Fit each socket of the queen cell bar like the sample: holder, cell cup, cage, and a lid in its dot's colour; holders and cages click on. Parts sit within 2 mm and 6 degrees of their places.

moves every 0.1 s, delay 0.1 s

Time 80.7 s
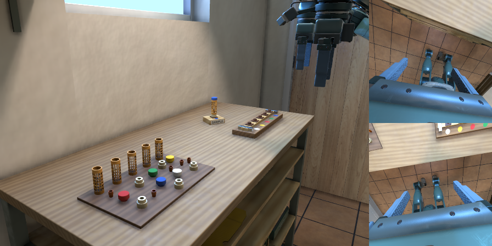C517 R590526481500600499550501587110e648490526 L574527411500600499550501587110e556485339

hold
R500497500 L500497500
R500491500e500491500 L500491500e500491500
R500482500e500482500 L500482500e500482500
R500476500e500477500 L500476500e500477500
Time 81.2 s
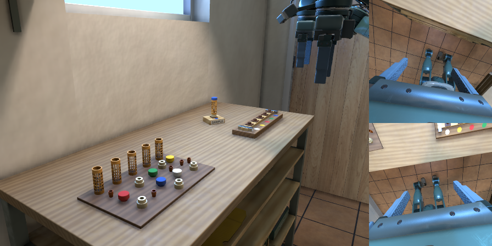C517 R590524481500600499550500587110e648488526 L574525411500600499550501587110e557484338

R500474500e500477499 L500474500e500477501
R500475500e500477499 L500476500e500477501
R500478500e500478500 L500478500e500478500
R500481500e500479500 L500481500e500479500
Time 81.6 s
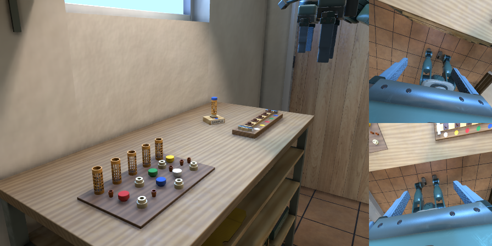C517 R590512481500600499550501587110e648478525 L574514411500600499550501587110e557474339

R500487500e500482501 L500486500e499482499
R500494500
hold
hold
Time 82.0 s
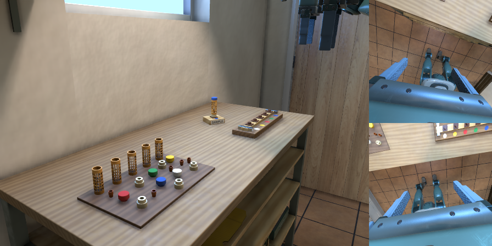C517 R590508481500600499550501587110e648471526 L574509411500600499550501587110e556467338

hold
hold
B500500499
B502500493
B505500484
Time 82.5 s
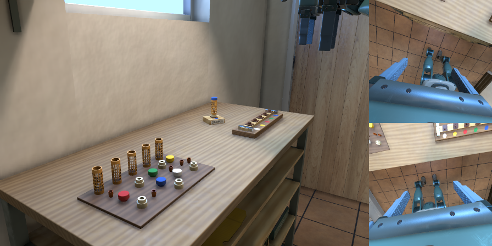C517 R590508481500600499550501587110e649472526 L574509411500600499550501586110e556467339

B508500473
B511500463
B513499454
B516499445
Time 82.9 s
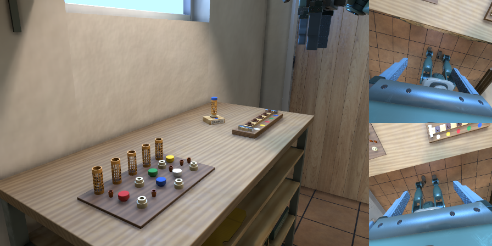C517 R593508487500600500556501583110e655472528 L572509418500600499556501583110e549467348

B518499438
B520499431
B521498426
B523498421
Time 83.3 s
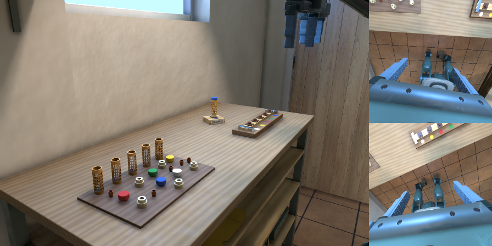C517 R605508504500600500572501570110e670472531 L570509442500600499572501570110e535467373

B524498419
B524498417
B523498417
B523498419
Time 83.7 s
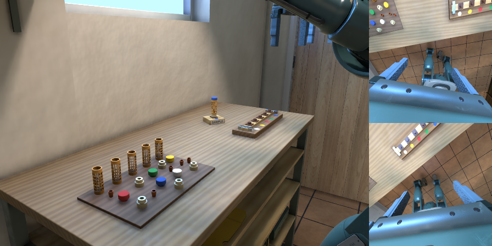C517 R622508521500600500586501551110e692472532 L573509469500600499586501551110e523467410

B523499421
B522499425
B520499430
B518499437
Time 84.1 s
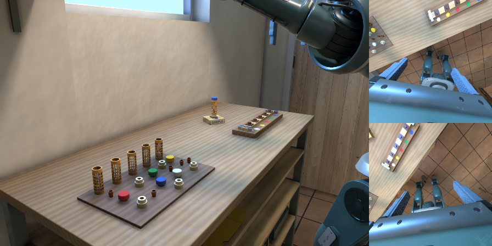C517 R642508533499600500595501530110e713472527 L582509493499600499595501530110e520467448

B516499444
B514499452
B511499462
B508500471
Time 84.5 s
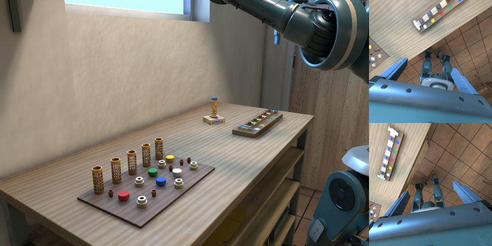C517 R657508538499600500599501514110e727472521 L592509508499600500599501514110e524467475

B505500481
hold
hold
hold
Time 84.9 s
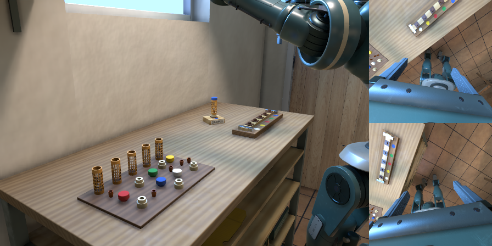C517 R662508539499600500600501510110e732472518 L595509512499600500600501510110e526467484

L490503499500498500495 B500500499
L479506500500494500484
L464510499500490500500
L452513497500486500485
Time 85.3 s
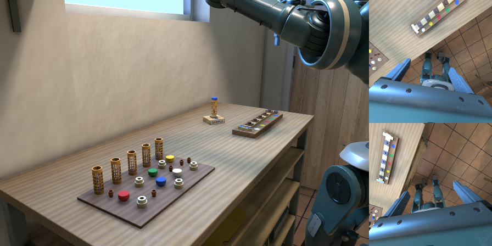C517 R662508539499600500600501510110e732472518 L590511512499600500599501515094e523469482

L446515494500484500500e471528459
L445515493500484500484e476526456
L446515491500484500500
L447516489500484501485
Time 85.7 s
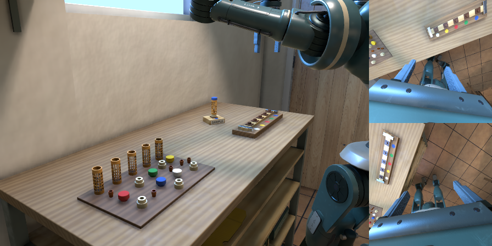C517 R662508539499600500600501510110e732472518 L570516510500600500594500534072e512480466

L447517487500484501500
L447517485500484501485
L448517483500483500500
L449516481500483500484
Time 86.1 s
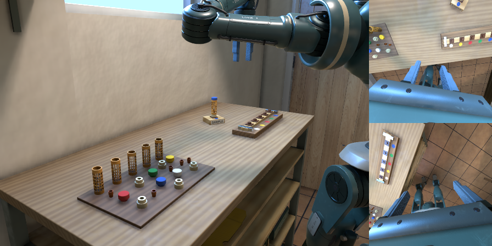C517 R662508539499600500600501510110e732472518 L545524504500600500582500558045e506494447

L450516478500484501500
L452517476500484501493
L453517473500484501500
L454517471500484500500e512514461
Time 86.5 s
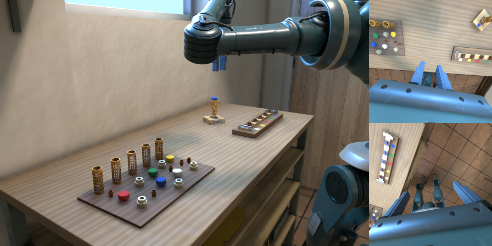C517 R662508539499600500600501510110e732472518 L524531495500600500565500576030e507505429

L455517469500484500500e514504459
L457517467500483501500e516495458
L459516464500483501500e517488462
L461516462500484501500e519481462
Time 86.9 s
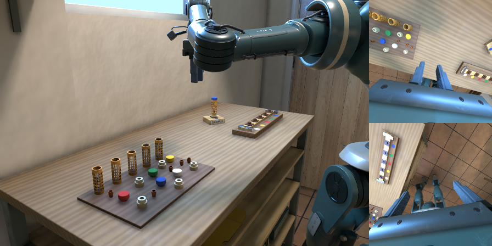C517 R662508539499600500600501510110e732472518 L507538483500600500548500587030e513508412

L462516460500484501500e519478467
L464516459500484501500
L467516458500484500500
L469517456500484500500
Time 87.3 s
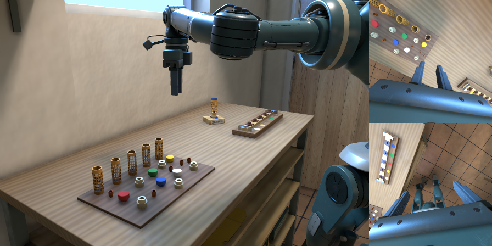C517 R662508539499600500600501510110e732472518 L489545464500600500524500597030e521501398

L470516454500484500500
Re500499500 L472516453500483500500e515504484
L474516452500483500500e514506486
L476516452500484500500e513507488
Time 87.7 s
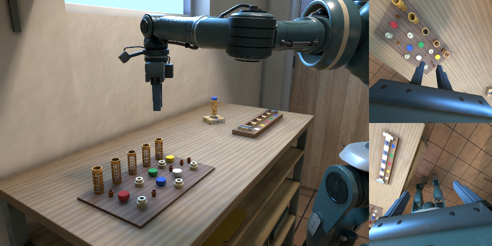C517 R662508539499600500600501510110e732472518 L477552445500600500499500600030e527501390

L478518452500485501500
L481520457500485501500
L488523470499489500500
L494523484499495500500
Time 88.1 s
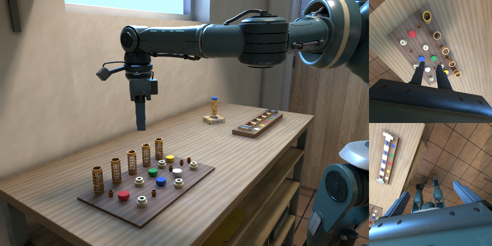C517 R662508539499600500600501510110e732471518 L468560426500600500478500597030e532504386

L497519495
L499514499500499500500e501508500
L500507501
L500502500500500500500
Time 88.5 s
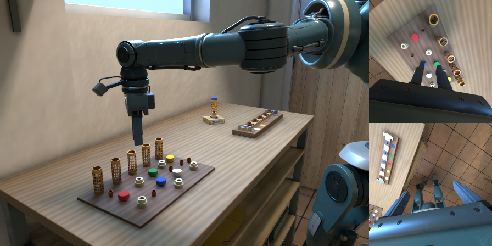C517 R662508539499600500600501510110e732471518 L467567423500600500475500597030e532506386

hold
hold
L500508500
L500518499
L500530497
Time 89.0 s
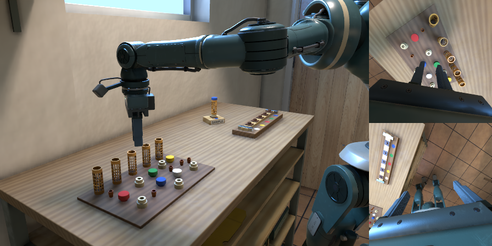C517 R662508539499600500600501510110e732471518 L467569423500600500475500597030e532507386

L500539496e499515503
L500538496e500516503
L500531498e498513504
L500521499e499510503
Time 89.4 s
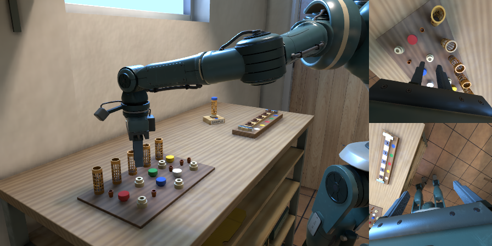C517 R662508539499600500600501510110e732471518 L467583422500600500475500597030e532512387

L500513500e499505502
Le501502500
hold
L501500500
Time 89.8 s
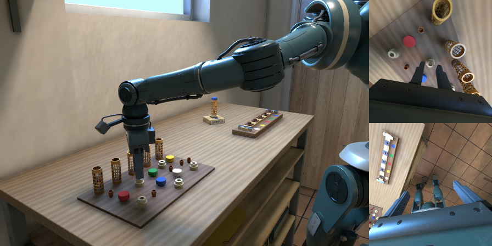C517 R662508539499600500600501510110e732472518 L467589422500600500475500597030e532515388

hold
L500500500
hold
L500503500
L500509500
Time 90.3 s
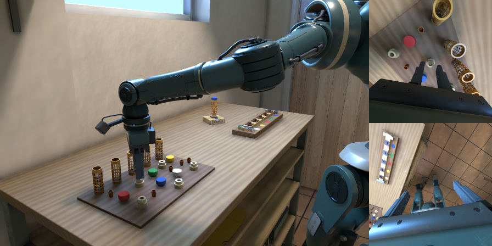C517 R662508539499600500600501510110e732471518 L467589422500600500475500597030e532515388

L499512501
L499510501
L500506500
hold
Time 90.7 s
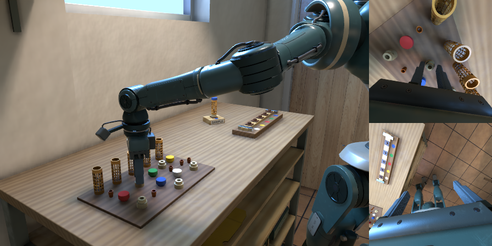C517 R662508539499600500600501510110e732471518 L467593422500600500475500597030e531516389

hold
L500500500500500500486
hold
hold
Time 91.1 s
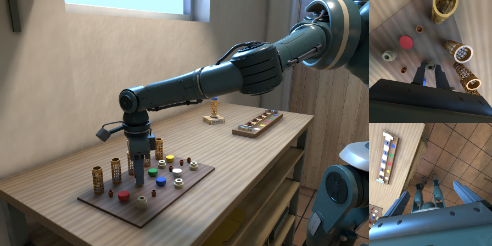C517 R662508539499600500600501510110e732471518 L467594422500600500475500597024e531517389

hold
hold
L500500500500500500497
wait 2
L501491501
L503482505
L511478517500501500500e503492495
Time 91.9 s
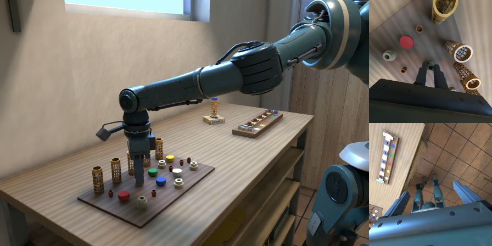C517 R662508539499600500600501510110e732472518 L467593422500600500475500597018e531516388

L519480531500502500500e502495497
L525486541500503500500e499496500
L528493546500503500500e495497504
L531497548500503499500e492499507
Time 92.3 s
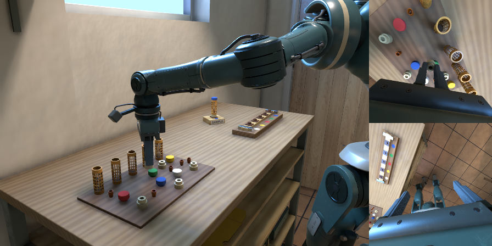C517 R662508539499600500600501510110e732471518 L472585431500600500477500597018e532513387

L532498549e489501511
L532498549500502500500e487500513
L532498548500503500500e485500516
L532498547501503500500e483501520
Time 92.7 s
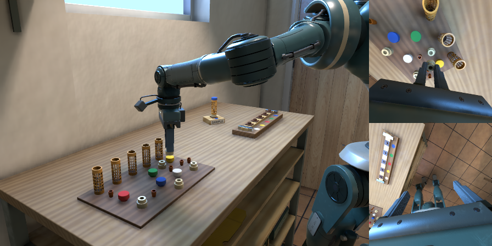C517 R662508539499600500600501510110e732471518 L487583453500600500481500598018e528513391

L533497547501503499500e481499523
L533497547500503499500e479499528
L533497547500503499500e478499533
L534498546500503500500
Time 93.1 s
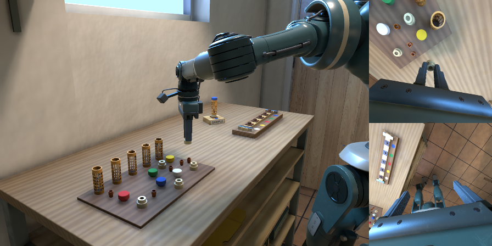C517 R662508539499600500600501510110e732471518 L501582473500600500485500599018e520513401

L535498546
L534497546500502500500
L534497546501503499500
L535497546501503499500
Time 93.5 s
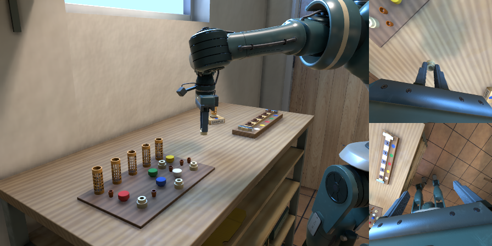C517 R662508539499600500600501510110e732471518 L516582492499600499489500599018e510509419

L536497545500503499500
L536497545500503500500
L536497545500503500500
L537497545
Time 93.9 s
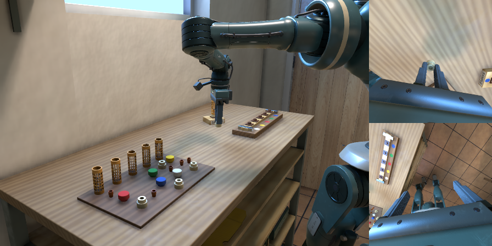C517 R662508539500600500600500510110e732471518 L531581511500600499493500600018e506501444

L537497544501502499500
L537497543501503500500
L537497544501503500500
L538497544500503500500
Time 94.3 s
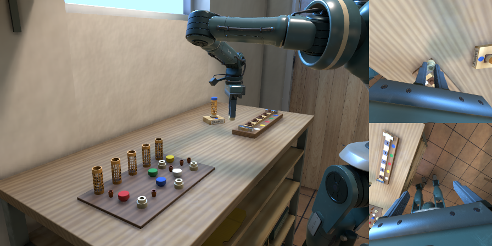C517 R662508539500600500600500510110e732471518 L545580527500600500496500600018e510496470

L538497543500503499500
L538497542500503500500
L538498542501503500500
L539497542501503500500e537500541
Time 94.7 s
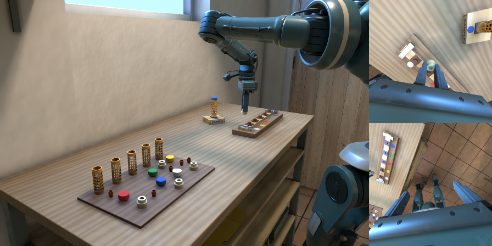C517 R662508539500600500600500510110e732471518 L563579548500600499501501600018e522495491

L539497541500503500500e540501538
L540497542500503500500e544504536
L540498541
L540498541501502499500
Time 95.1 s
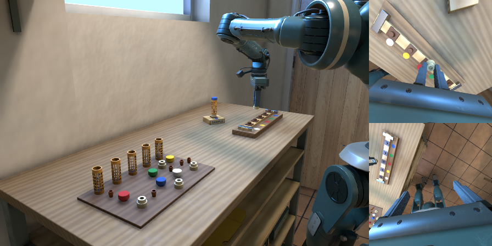C517 R662508539500600500600500510110e732472518 L580577565499600499505501600018e539496508

L538499540501503500500
L533503533501503500500
L526507525
L514509515501501500500
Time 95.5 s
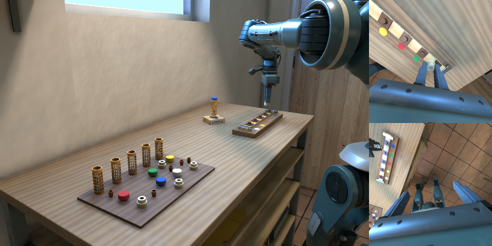C517 R662508539500600500600501510110e732472518 L596577581500600499509501600018e560501518

L505510507
L500508503
L500506501
hold
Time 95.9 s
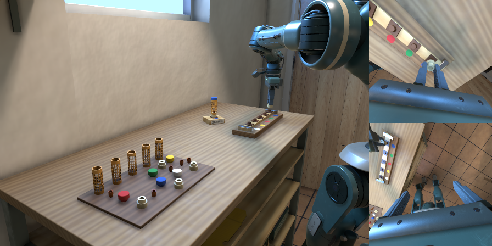C517 R662508539499600500600501510110e732472518 L600581585500600500510500600018e568506520

L500501500
hold
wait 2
L500502500
L499504501
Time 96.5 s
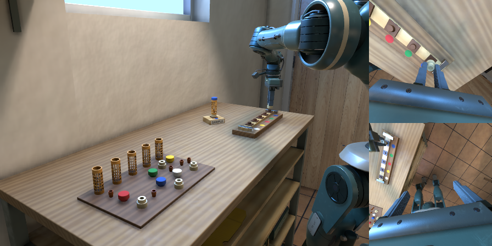C517 R662508539499600500600501510110e732472518 L600582585500600500510500600018e568506520

L499505501
L500505500
L500505500
L500505500
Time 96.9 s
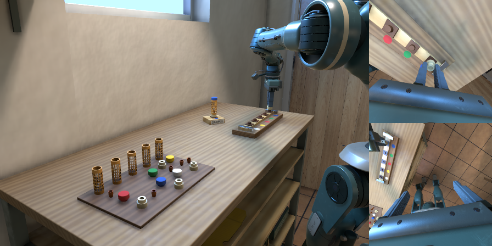C517 R662508539499600500600501510110e732472518 L600583586500600500510500600018e569507520

L500507500
L500510500
L500513500
L500516500
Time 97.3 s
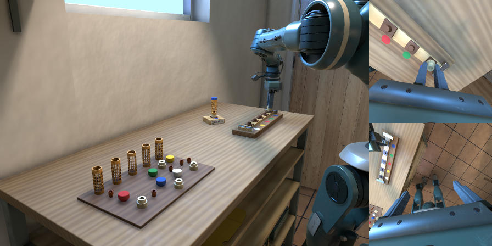C517 R662508539499600500600501510110e732472518 L600585586500600501510499600018e570508520

L500515500
hold
hold
L500506500
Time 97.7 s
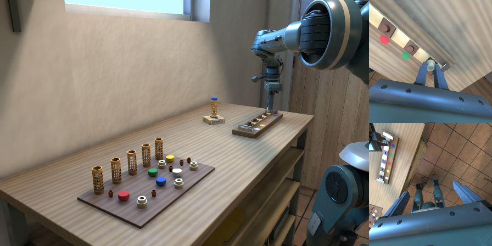C517 R662508539499600500600501510110e732472518 L600586586500600501510499600018e570509520

L500500500
L500499500
L500498500
hold
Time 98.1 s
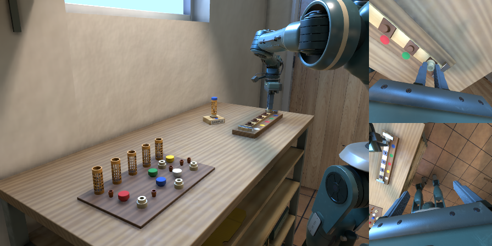C517 R662508539499600500600501510110e732472518 L600586586500600500510500600018e570509520

hold
L500498500500500500512
hold
hold
hold
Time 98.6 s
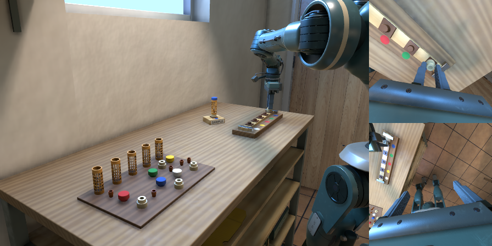C517 R662508539499600500600501510110e732472518 L600586586500600501510499600027e569508520

L500500500
L499494499
L496487496
L483485489
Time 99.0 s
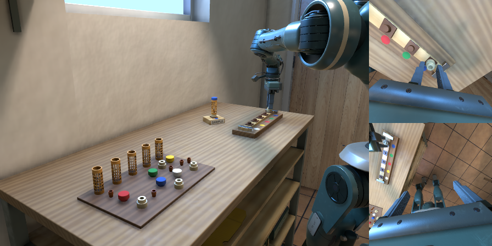C517 R662508539499600500600501510110e732472518 L600585585500600500510500600030e569508520

L469489480
L459494472
L456499468
Re501500500 L455501466e452488474
